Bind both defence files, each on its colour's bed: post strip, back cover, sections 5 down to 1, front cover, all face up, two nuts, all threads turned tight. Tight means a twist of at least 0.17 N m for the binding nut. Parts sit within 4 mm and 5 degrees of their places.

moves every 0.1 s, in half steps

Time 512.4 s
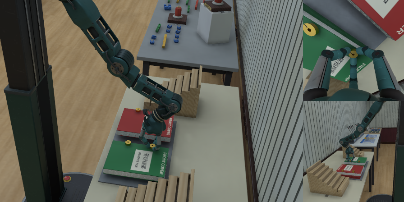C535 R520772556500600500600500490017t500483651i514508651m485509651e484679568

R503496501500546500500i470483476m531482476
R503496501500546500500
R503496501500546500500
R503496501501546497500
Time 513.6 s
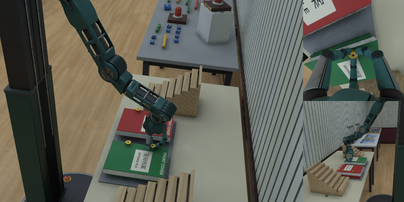C535 R521771556500600500549501413016t500485650i512507650m483510652e476683563

R497500499500548500500i471485478m534480473
R496500500500548500500i471485478m534480473
R496498500500546500500i471486479m534480473
R496498500500546500500i471486479m535479473
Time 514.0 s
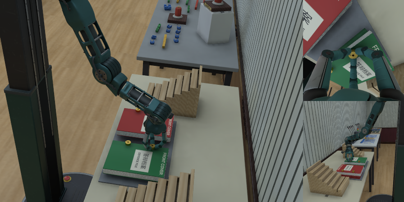C535 R521771556499600500518500402017t500485650i512507650m482510652e470686564

R496498500500548500500t499523486i471486479m535479473
R496498501500548500500t499523486i471486478
R496498501500548500500t499524486i471486478m535479472
R498498505499548498500t499526484i471487478m534480472
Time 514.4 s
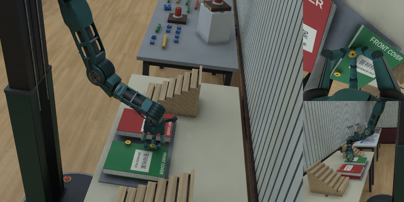C535 R521771555499600500486500401017t500482651i512507651m484509651e464689565

R500500504499548498500t499527484i471486479m533480473
R501500502499546498500t499526485i469485477m532480473
R502500499500546500500t499524486i467484476m532480474
R499500498500546500500t499523486i468485476
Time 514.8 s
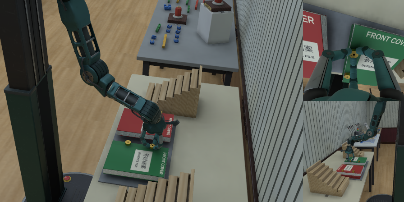C535 R521771556500600500454500411016t500486650i513508651m483510651e458691568

R498500501500544500500t499522487i469486477
R496500501500530500500t499522487i470487479m534480474
R495500504500514500500t499521487i471487479
Rt499521487i471488479
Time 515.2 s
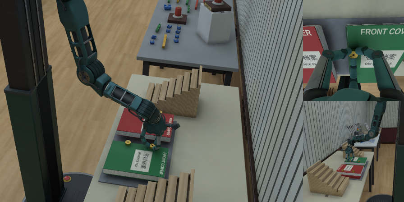C535 R521771556500600500437500422017t500486650i513507651m482510652e454692570

Rt499521487i471488479
Rt499518490i475489483m530482479
Rt500508496i489495494m514492493
Rt500499500i500500501m500500501
Ri501500500m499500500
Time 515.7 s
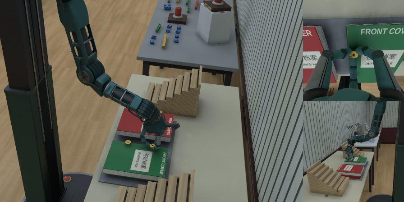C535 R521771556500600500437500423020t500484651i514508652m480511653e454692570

Rt500498500i501501500m499500500
Rt500498500i501500499m499501499
Rt500495500i503502499m497502499
R498502501t500493501i506503500m496502500
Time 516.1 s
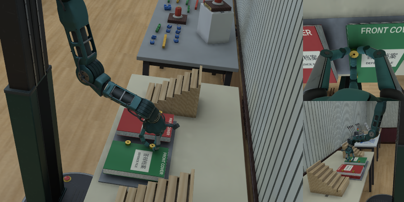C535 R521771556500600500436500423026t500481651i518510652m479512652e454692570

Rt500493501i507504500m498501500
Rt500495501
Rt500497501i502501501
hold
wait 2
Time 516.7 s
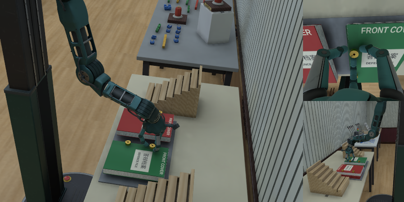C535 R521771556500600500436500423036t500474652i523513653m477513652e454692570

hold
R499500498
R499502498
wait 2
R500476500
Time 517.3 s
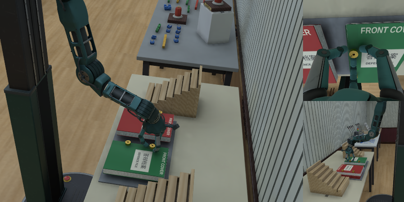C535 R521771556500600500436500423036t500474652i523513653m477513652e454692570

R494454502500496500500
R472450504498474501500
R445464508499450503500
R431484509498432501500
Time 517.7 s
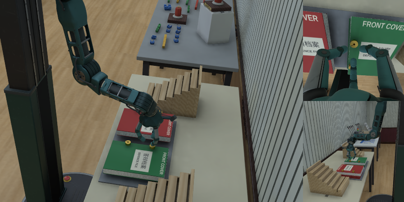C535 R515763557500600499451499413036t500474652i523513653m477513652e449693572

R423502510500426500500
R425514511501428502500
R431518509501434502500
R445516508503446501500
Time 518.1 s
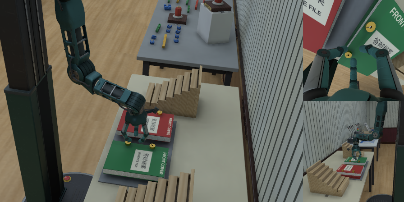C535 R500764559501600499501499400036t500474652i523513653m477513652e444694575

R459510505503460501500
R477506502501480502500
hold
hold
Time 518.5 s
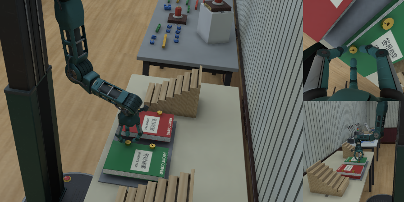C535 R494766560500600501519500402036t500474652i523513653m477513652e442694576

hold
hold
R500512500500486500500
R498524501500474500500
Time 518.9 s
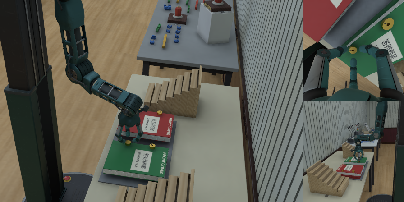C535 R494767559500600500522500402036t500474652i523513653m477513652e443694575

R498526501500468500500
R500520500500470500500
R502512499500482500500
R500506500
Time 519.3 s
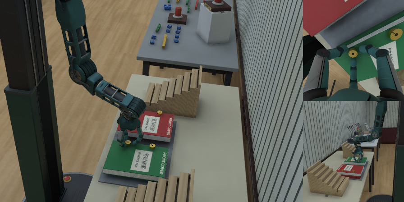C535 R494771559500600500540500409036t500474652i523513653m477513652e446694574

hold
hold
Rt500503500i497498500m501499501
R500502500t500508500i492496500m506496501
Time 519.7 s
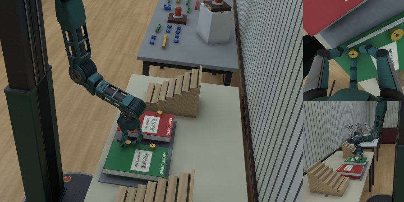C535 R494771560500600500541500409035t500475652i522513653m477513652e446694574

Rt500506500i495497499m505497500
Rt500508497i489494495m511494495
Rt500518492i477487487m523487487
Rt500525486i470483479m530483479
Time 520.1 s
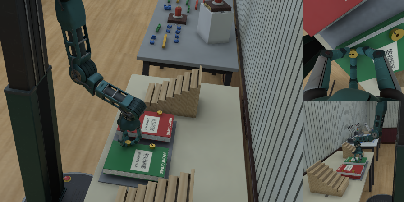C535 R494772559500600500540500409019t500482651i515508651m484510651e446694574

R500498500t500523487
Rt500519490i478487486m523487486
Rt500522488i475486483m525485483
Rt500524486i472484480m528483480
Rt500527484i469482476m531482476
R500498500498502501500
R500498500498516501500i470482476m531482476
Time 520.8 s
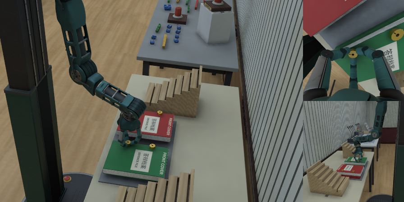C535 R494772559500600500540500408017t500483651i513508650m485509651e446694574

R500498500500532500500
R500498500500540500500
R500498500500542500500
R501498502500542500500
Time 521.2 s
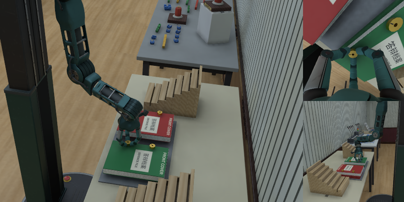C535 R494772559499600500516500401017t500482651i513508650m485509651e443694575

R501498502499542498500
R501498502499542498500
R501498502500542500500
R502498499500542500500t500525484i468481475m530482477
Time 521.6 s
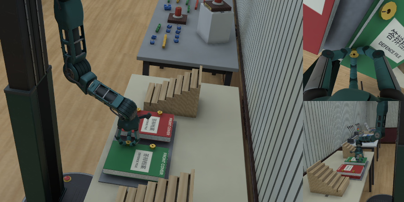C535 R494772560500600500487500401017t500485651i516509651m486508650e439694577

R501498497500544500500
R501498497500544500500
R499500498500542500500
R496500500500542500500t500522486m533480475
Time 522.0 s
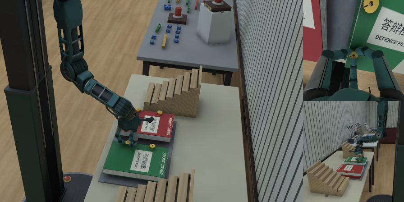C535 R494771559500600500458500409016t500486650i513507651m483510652e435695580

R496500500500542500500
R494500502500542500500
R494500502500544500500
R494500502500544500500
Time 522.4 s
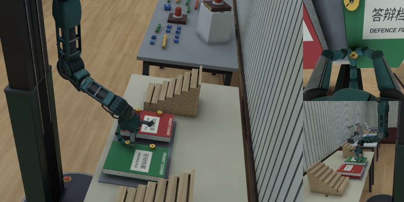C535 R494771559500600500433500426016t500486650i512507651m482510652e431694583

R495500504500540500500
R495500504500526500500
hold
Rt500522487i470484476m534479474
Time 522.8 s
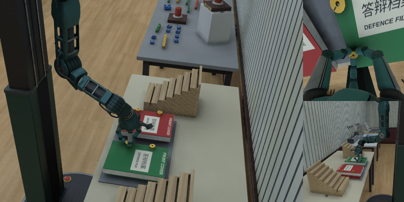C535 R494771559500600500421500439016t500486650i512507650m482510652e429694584

Ri470484476m535479473
Rt500517491i476488483m528484482
Rt500506497i491495495m510494495
Rt500499500i501500500m500500501
Rt500499500m499500500
Rt500498500i501501500m499501500
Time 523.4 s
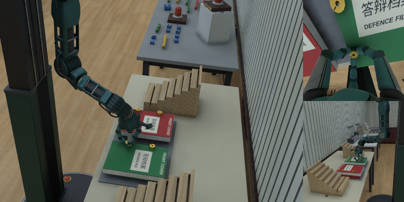C535 R494771559500600500421500439022t500483651i515509652m480511653e429694584

Rt500498499i501500499m499501499
Rt500495500i504503500m496502500
Rt500492501i506504500m497502500
Ri507504501m498501500
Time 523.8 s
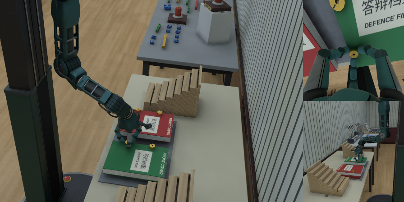C535 R494771560500600501420500439032t500477651i520512652m477513653e428694585

Rt500496502i504503501
Rt500498501
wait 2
R500478500
R501456502498496501500
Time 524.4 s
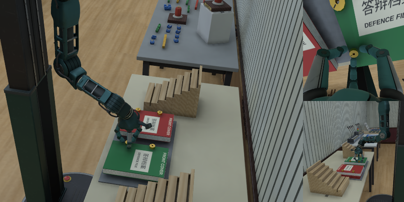C535 R494770559500600500421500439036t500474652i523513652m477513652e428694585

R501442519499480503500
R504440539501458502500
R510452554501440502500
R515470563501430502500
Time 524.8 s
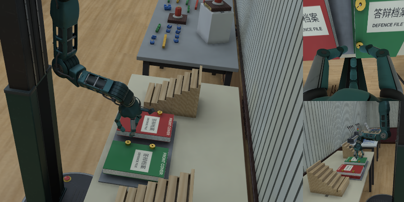C535 R495758566499600499439499420036t500474652i523513652m477513652e427694584

R515488567501424502500
R515498569501424502500
R514506572503424501500
R512510572503424501500
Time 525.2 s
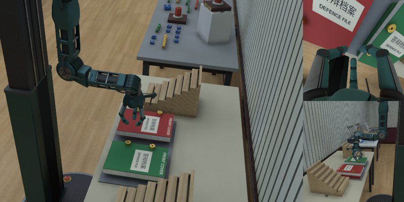C535 R498757581498600498490498401036t500474652i523513652m477513652e433695580

R511514575503424501500
R512516577503424501500
R510518577504424500500
R510518577504426500500
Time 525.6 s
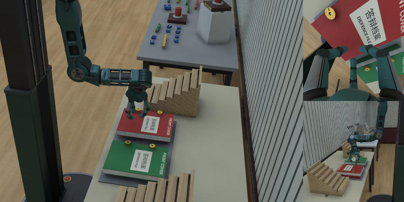C535 R500760597499600499545499410036t500474652i523513652m477513652e443694580

R508518578503426501500
R508518578503426501500
R506516573502430499500
R505514564502438499500
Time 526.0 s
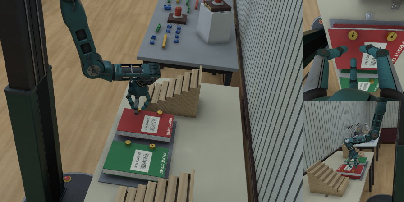C535 R502764613499600499584500446036t500474652i523513652m477513652e455692585

R503510552502450499500
R502506538502464499500
R501502519502480499500
hold
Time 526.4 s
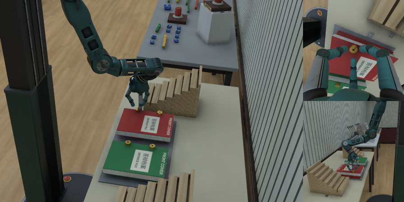C535 R502766621500600500596500471036t500474652i523513652m477513652e461690591

R500500500
hold
R500502500500498500500
R500512500500478500500
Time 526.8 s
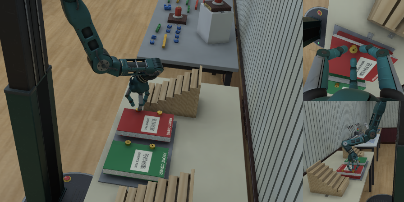C535 R502766621500600500596500472036t500474652i523513652m477513652e461690591

R502522499500456500500
R502524499500446500500
R499520498500448500500
R498512501500466500500
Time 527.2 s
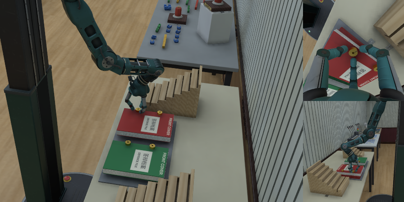C535 R502771621500600500600500506036t500474652i523513652m477513652e465688594

R500506500
R500502500500498500500
hold
hold
Rt500502500i498499500m502499500
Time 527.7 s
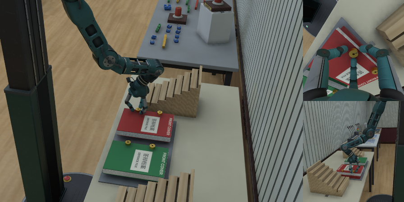C535 R502771621500600500599500512036t500474652i523513652m477513652e466688595

Rt500508500i493496500m507496500
Rt500504500i497498500m503498500
Rt500508497i490494495m510494495
Rt500501500i498499500m502499500
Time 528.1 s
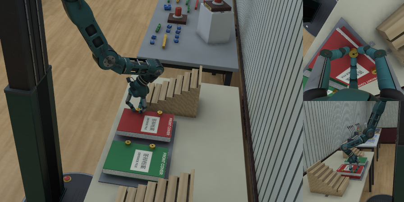C535 R502771621500600500599500512022t500481651i517510651m484509651e466688595

Rt500503501i497498501m503498501
Rt500505498i493496497m506496497
Rt500516492i479488487m521488487
Rt500525484i469482475m531482475
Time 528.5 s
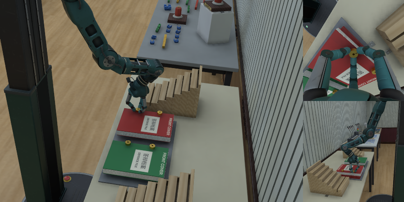C535 R502772621500600500599500512018t500483651i515509651m485509651e466688595

hold
Ri470483476
Rm531482476
hold
R502498499500502500500
R502498499500516500500
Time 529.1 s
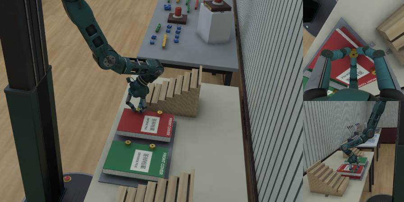C535 R502772621500600500599500511017t500484650i515508650m485509651e466687595

R502498499500532500500
R501498497500540500500
R501498497500542500500
R499498498500544500500
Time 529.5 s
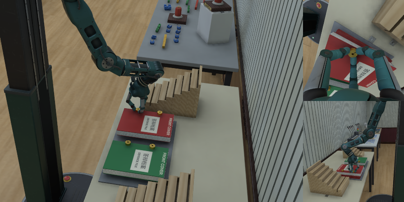C535 R503772621500600500599500483016t500481651i514508650m487508650e465688593

R496498500500542500500t500525485i472484479m529484477
R496498501500542500500
R496498501500542500500
R497498503502544499500
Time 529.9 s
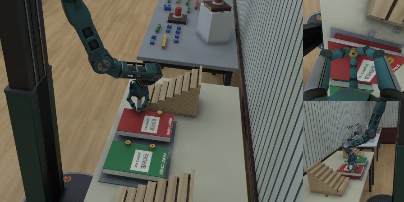C535 R502772621499600499589500455017t500483650i515509650m487507650e462690590

R499500503502544499500
R503500501502544499500i470482477m527484478
R503500501500544500500
R502500499500544500500t500523486m529483476
